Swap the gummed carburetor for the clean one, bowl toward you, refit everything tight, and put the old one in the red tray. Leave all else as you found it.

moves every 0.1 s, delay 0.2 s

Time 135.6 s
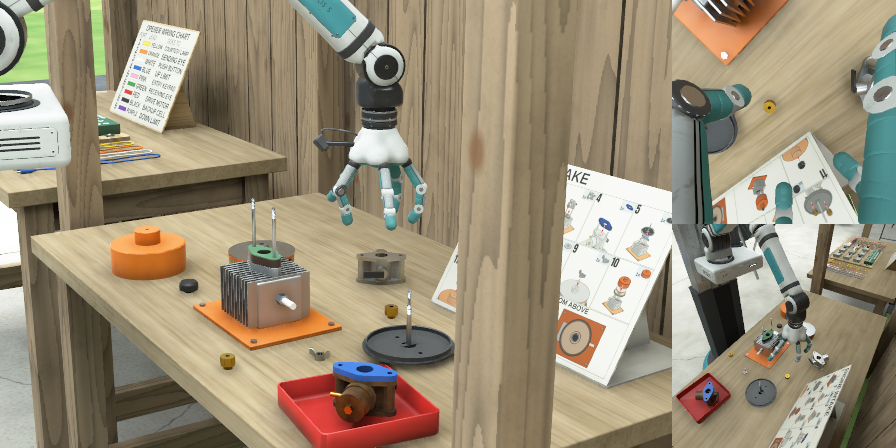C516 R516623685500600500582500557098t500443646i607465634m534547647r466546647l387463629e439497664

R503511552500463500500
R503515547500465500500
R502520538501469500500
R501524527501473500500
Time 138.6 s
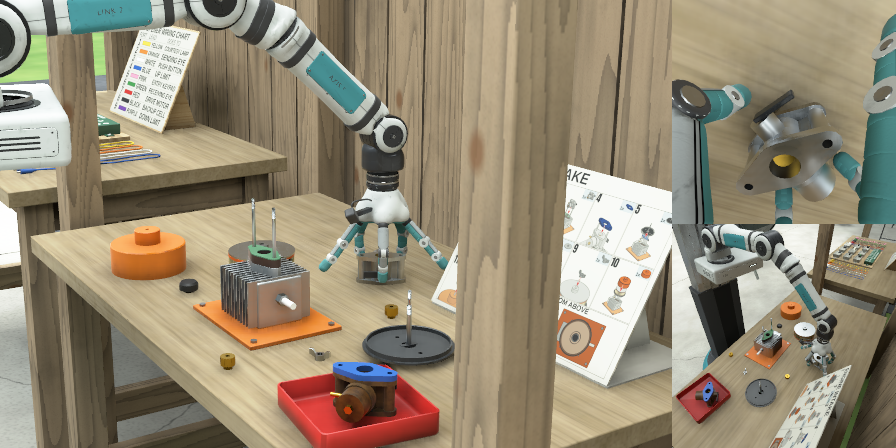C516 R519658717500600500501500600098t500443646i607465634m534547647r466546647l387463629e446533682

Rt500504500i506498495m498497500r502497500
Rt500505500m497496500r503496500
Rt500505500m497496500
Rt500505500m497496500r503496500
Rt500505500m497496500r503496500
Rt500505500m497496500r503496500
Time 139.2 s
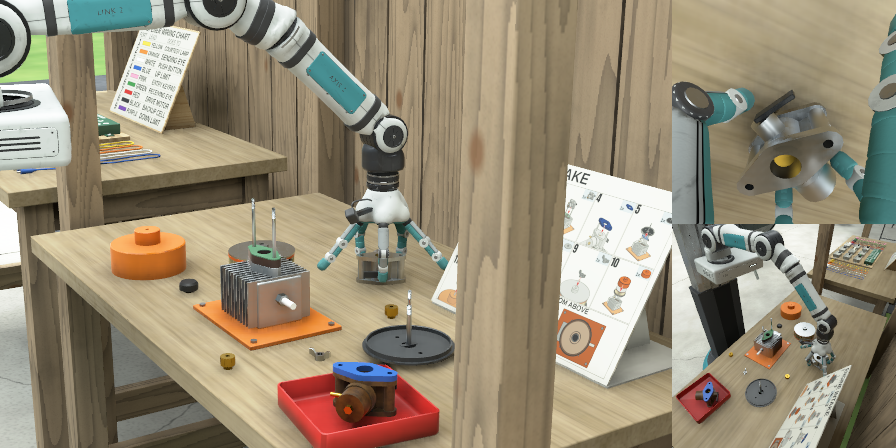C516 R519658717500600500501500600090t500448646i611464631m531543647r468543647l387463629e446533682

Rt500505500m497496500r503496500
Rt500505500m497496500r503496500
Rt500505500m500500499r503496500
Rt500505500m501501500r503496500
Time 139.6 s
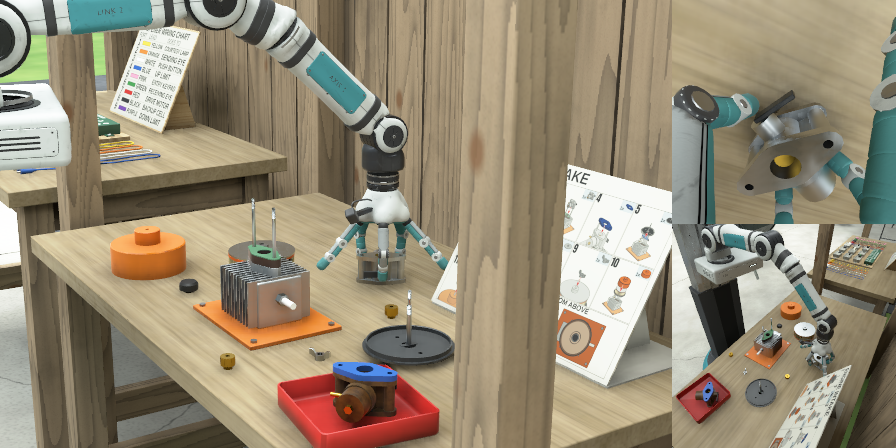C516 R519658717500600500501500600078t500454646i611464631m528539647r472539647l387463629e446533682

Rt500503499m497497499r502498499
Rt500508498i499500501m493491498r505494498l503501503
Rt500514495i496501503m489486496r509489496l506502505
R499499499t500516495i493502506m490487496r510488496l506502505
R499493499t500516495i493502505m489487496r510487496l506502505
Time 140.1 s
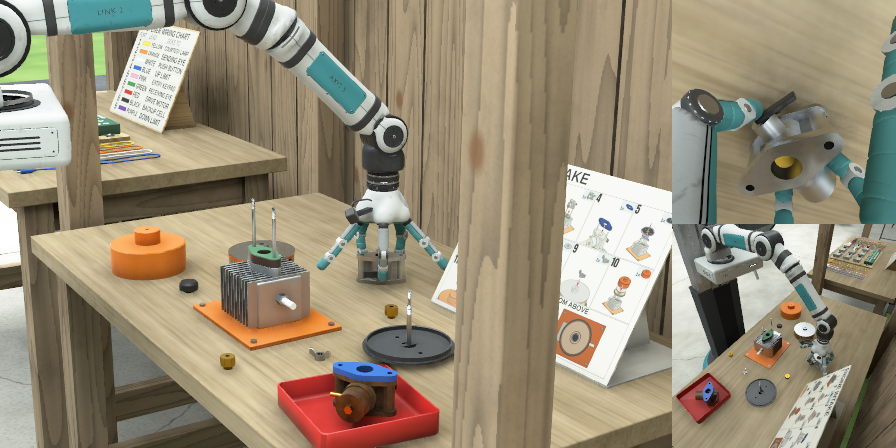C516 R519659717500600500501500600072t500458646i610464631m527537646r473536647l388463630e446533682

R499482499t500516495i494502505l506502505
R499474498500506500500i494502505r510488496l506502505
R498472497500517500500i494502504r511488496l506502504
R496474495500524500500i497501502l505502504
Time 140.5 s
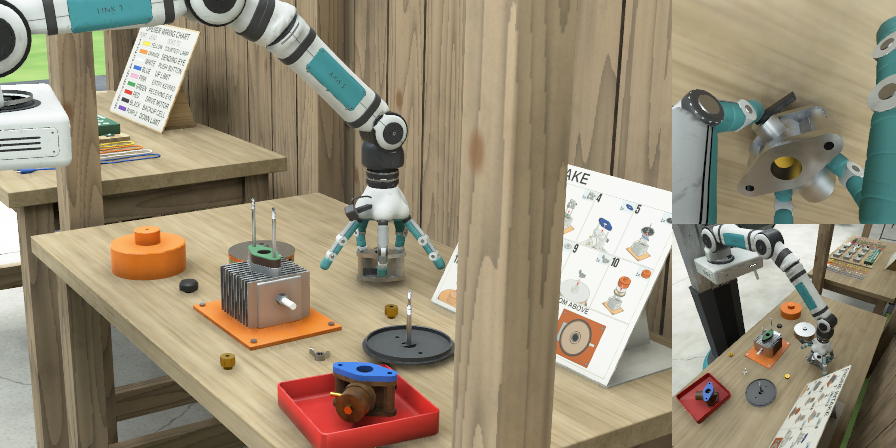C516 R519654717500600500502500600070t500459646i603466638m527536646r474535647l396466637e446528682

R494476493501527500500i498501501
R492478491501528500500i497501502m489488496l504502502
R491478490500529500500l500500499
R490479490500529500500
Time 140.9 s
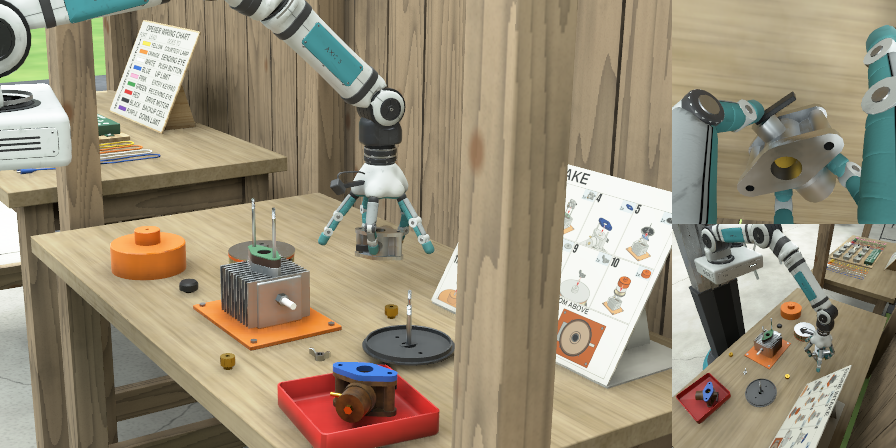C516 R518645715500600500533500594070t500459646i599468641m527536646r474535647l401468640e444520681

R489480490500528500500
R489480489500528501500
R489481488500528501500
R488481488500528500500
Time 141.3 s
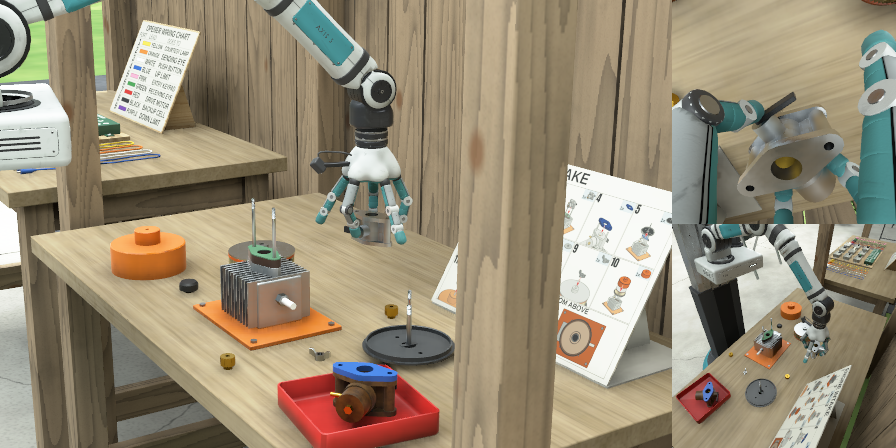C516 R513636711500600500575500567071t500459646i596469643m527536646r474535647l405469643e440507678

R488482488500528500500
R488482487500528500500
R488482487500528500500
R488482487501529500500r512488495
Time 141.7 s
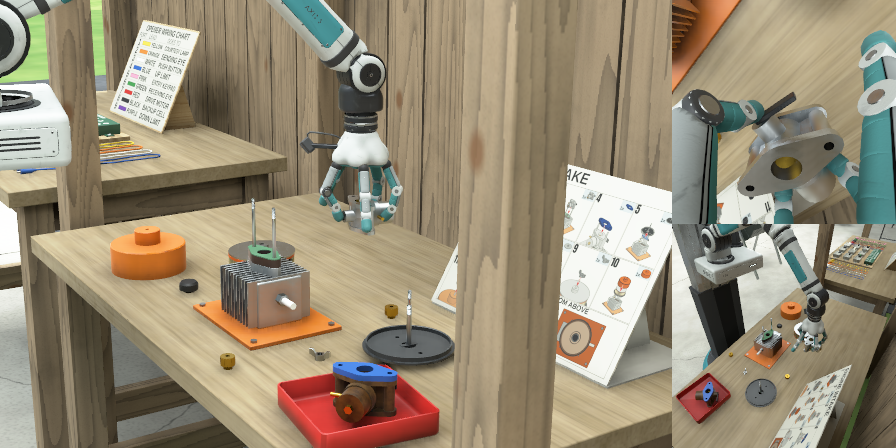C516 R508628706500600500596500529071t500459646i595469643m527536646r474535647l405469643e436497674

R487483487501529500500
R487484487500528500500
R487484487500528500500
R486484486500528500500
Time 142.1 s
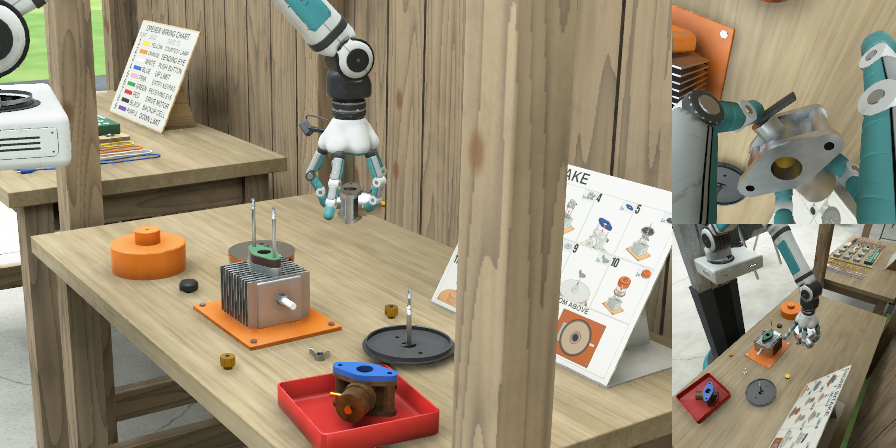C516 R503622701500600501599500490071t500459646i595469643m527536647r474536647l405469643e432491672

R486484486500528501500
R486484486500528501500
R486485486500528500500
R486485486500528500500m488488496r512488495
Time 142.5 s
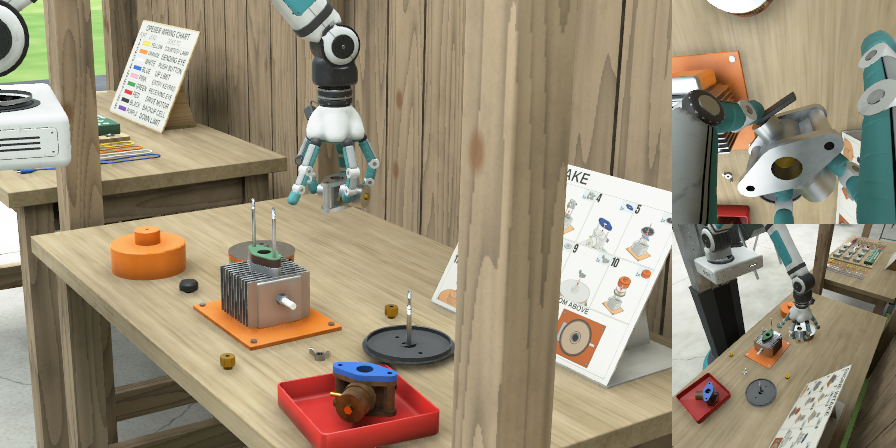C516 R496615695500600501583500444071t500459646i595469643m527536647r474536647l405469643e426482667

R486485486500528500500
R486485485499528500500
R486486485499528500500
R486486485500529500500
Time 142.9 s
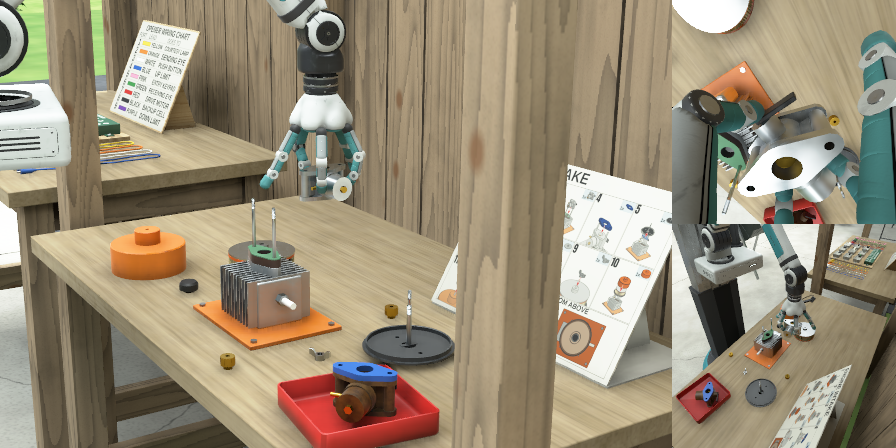C516 R490609689500600501551500414071t500459646i595469643m527536647r474536647l405469643e419475663

R486487485500529500500
R485487485500528500500
R485487485500528500500m487489495
R485488485500528500500
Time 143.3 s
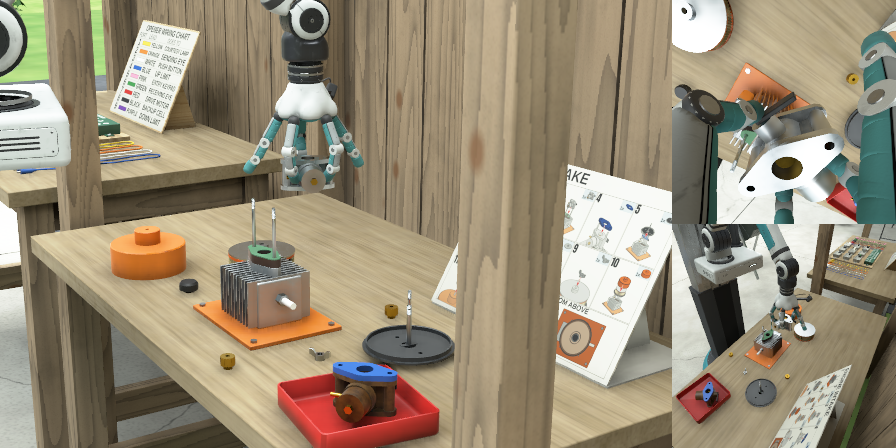C516 R484604683501600500509500400071t500459646i595469643m527536647r474536647l405469643e413470659

R484489485500528501500
R484490484500528501500
R484492484500528500500
R484494484499528500500
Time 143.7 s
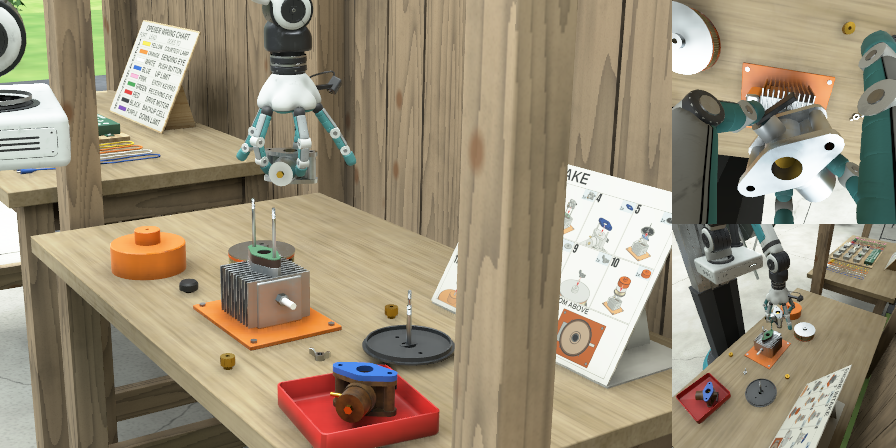C516 R477599677500600500466500406071t500459646i595469643m526537647r474536647l405469643e406465655

R483498484499528500500
R485504485500528500500t500515495r513489495
R490512489500527501500
R495516494500519501500
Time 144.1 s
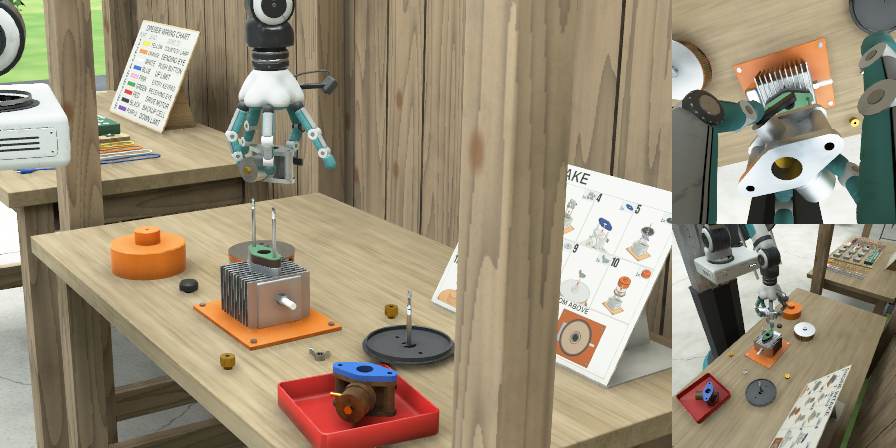C516 R470598670501600500429500430071t500459646i595469643m526537647r474536647l405469643e400463653

R497515498499508500500
R498509499
R498502499500500500500
hold
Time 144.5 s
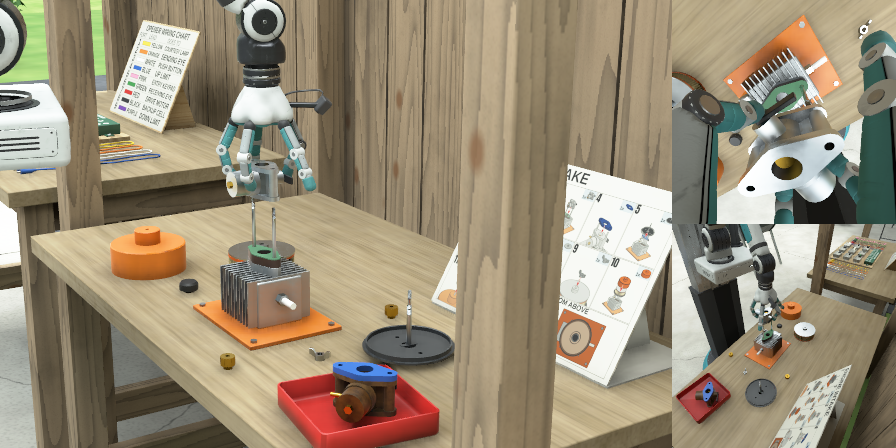C516 R468605668500600499415500448071t500459646i595469643m526537647r474536647l405469643e404464653

hold
hold
R500499500
R501499502500499500500
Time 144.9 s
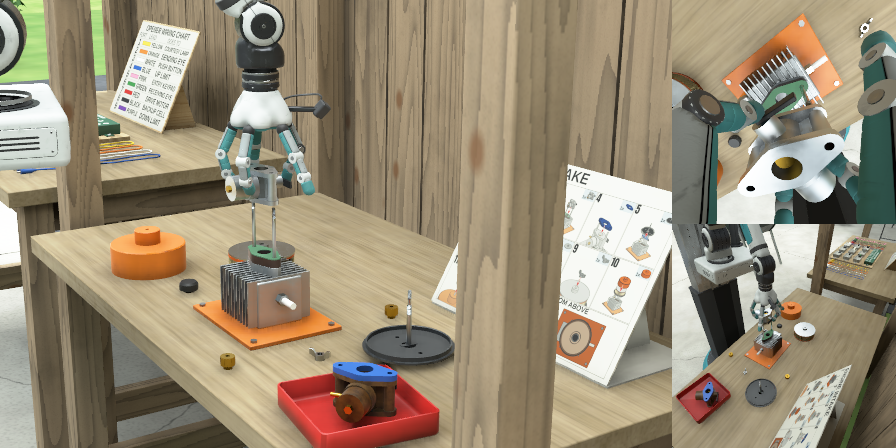C516 R468606668500600499415500448071t500459646i595469643m526537647r474536647l405469643e404464653

R501500502
R500502500
R500504499
R499504499
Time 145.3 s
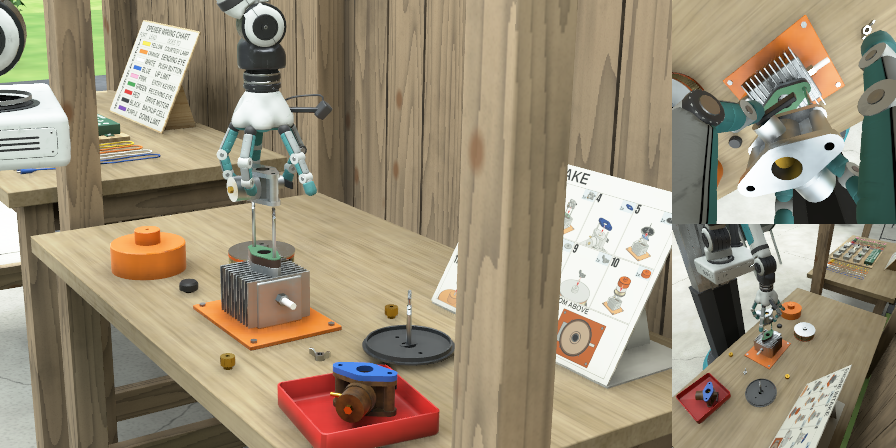C516 R468606669500600499415500447071t500459646i595469643m526537647r474536647l405469643e405465654

R499504499
R500504499
R500504499
R499503499m486489495r514489494
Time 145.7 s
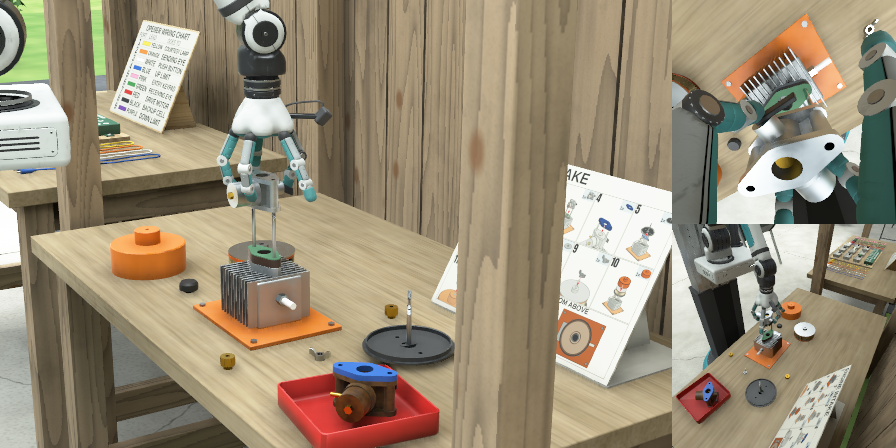C516 R469609669500600499415500447071t500459646i595469643m526537647r474536647l405469643e408466654

R499503499
R499504499
R500504499
R500504499
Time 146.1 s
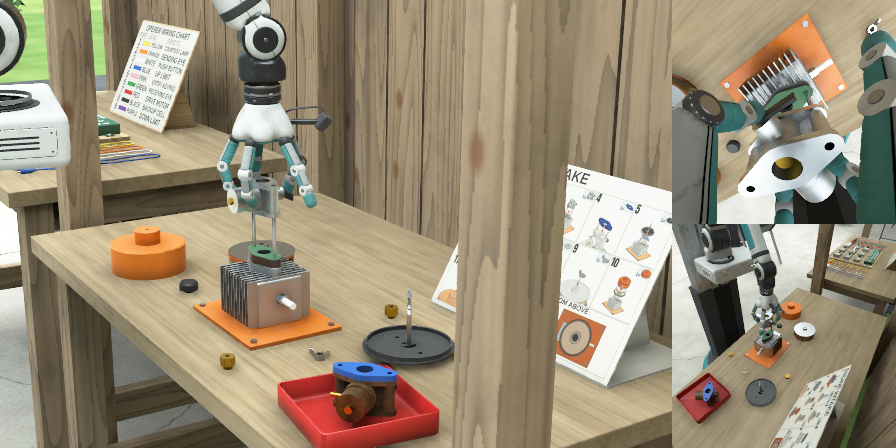C516 R468612669500600499415500447071t500459646i595469643m526537647r474536646l405469643e409467655

R499503499
R499503499
R499504499
R499504499
